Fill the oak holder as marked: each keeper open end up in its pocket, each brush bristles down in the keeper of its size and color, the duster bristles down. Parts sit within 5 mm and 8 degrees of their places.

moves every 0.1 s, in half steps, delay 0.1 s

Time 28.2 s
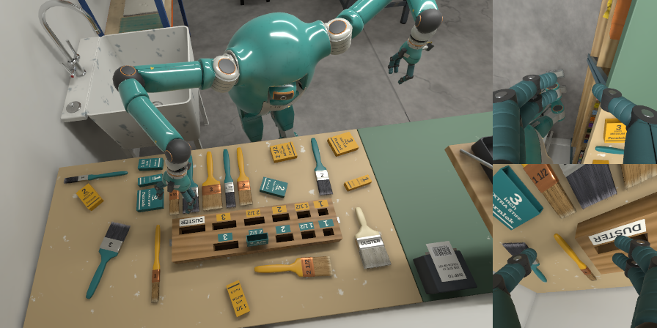C563 R425724333475593474589512457092t500445645i512554646m488554647e399660409 L640710453500600500521500402041t500529646i512471647m488471647e641659528

R432510532504596478500
R434514534502596482500
R434520536500588488500
R436528536498574494500
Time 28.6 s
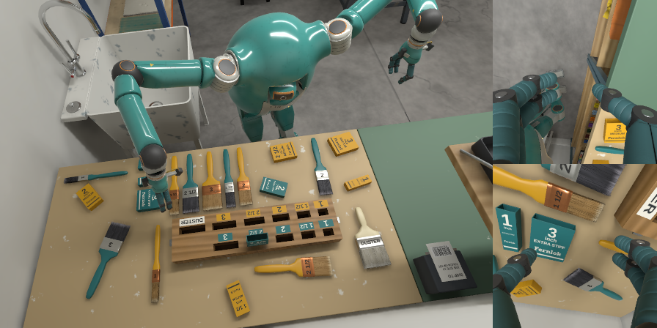C563 R411727341479597493540503408092t500445645i512554646m488554647e398658414 L640710453500600500521500402041t500529646i512471647m488471647e641659528

R454538526496544498500
R474540516496518498500e496504510
R490526506
hold
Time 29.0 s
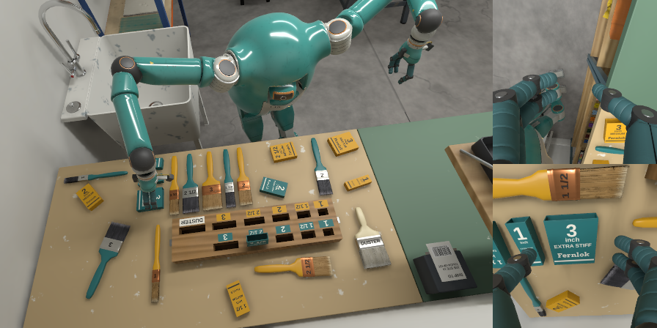C563 R402734346480598498512500401092t500445645i512554646m488554647e397657417 L640710453500600500521500402041t500529646i512471647m488471647e641659528

hold
hold
hold
R498512502
R496524504
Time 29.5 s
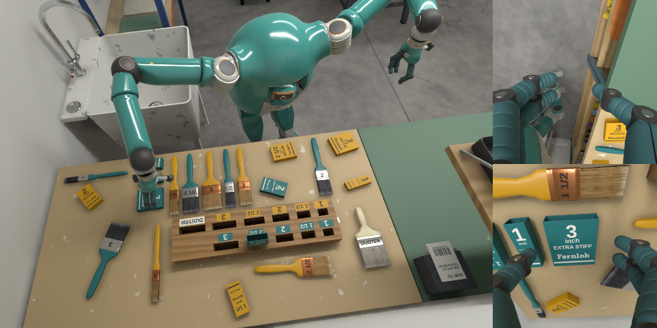C563 R402735346480598497512500401092t500445645i512554646m488554647e397657417 L640710453500600500521500402041t500529646i512471647m488471647e641659528

R496538504
R496548504500500502500
R498548502
R500540500
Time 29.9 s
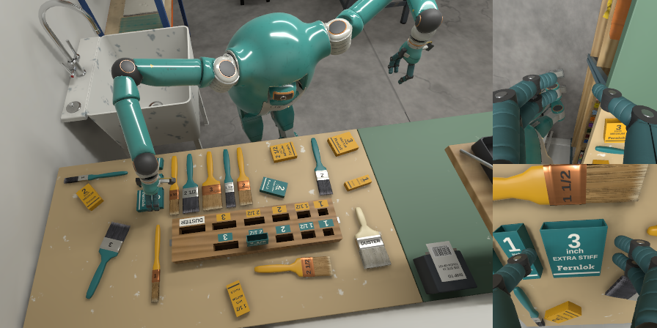C563 R401744347479598498512500401092t500445645i512554646m488554647e397658416 L640710453500600500521500402041t500529646i512471647m488471647e641659528

R500530500
R498522500
R500512500
R500504500
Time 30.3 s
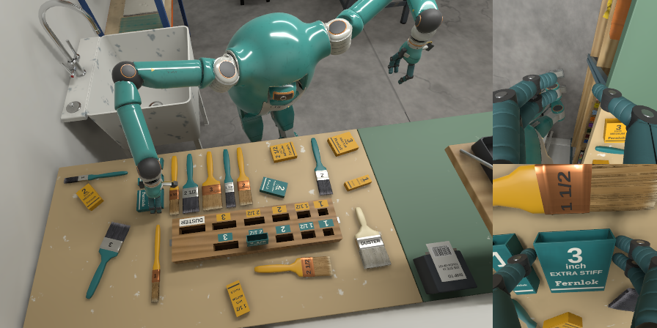C563 R401749347479598498512500401092t500445645i512554646m488554647e398659413 L640710453500600500521500402041t500529646i512471647m488471647e641659528

hold
Rt500508500i500495500m500496500
Rt500509500i500488500m500488500
Rt500506500
Rt500498500i500494500m500499500
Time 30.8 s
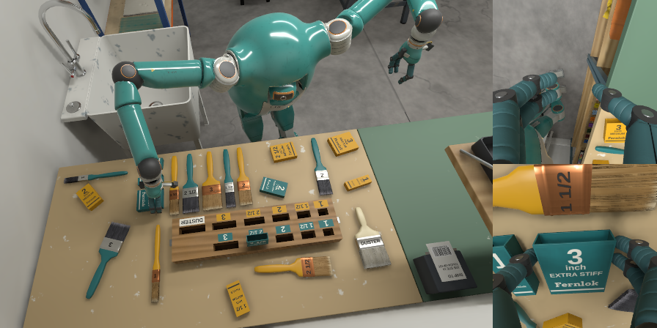C563 R401750347479598497512500401086t500449645i512552646m488552647e398659413 L640710453500600500521500402041t500529646i512471647m488471647e641659528

Rt500500501i500499500m500499500
Rt500505500i500498500m500498500
Rt500506500m500497500
Rt500507500i500496501m500495500
Ri500495500m500494500
hold
Ri500495500
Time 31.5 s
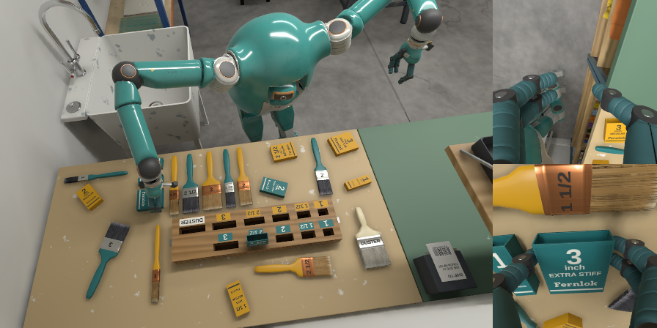C563 R401750347479598497512500401079t500451646i512547646m488547647e398659413 L640710453500600500521500402041t500529646i512471647m488471647e641659528

R500496500
R502476498500496500500
R504454496498488500500
R510442490496464500500
